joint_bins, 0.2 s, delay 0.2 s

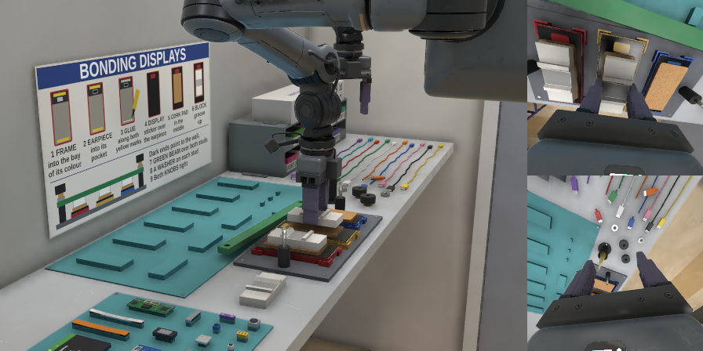R joints 122 66 -123 132 -80 7 27, 352 -320 199, 0 0 -100, -81 -59 1, 74. L joints 89 5 -115 113 -67 -10 17, 306 -2 48, 0 0 -100, 1 -100 0, 43. Torso joints 589. Base. Camera -133 1186 476, 40 -87 -27, -91 -42 0

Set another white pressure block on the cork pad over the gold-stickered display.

128 128 128 128 128 128 128 199 126 128 126 126 129 126 127 102 128 128 128 128
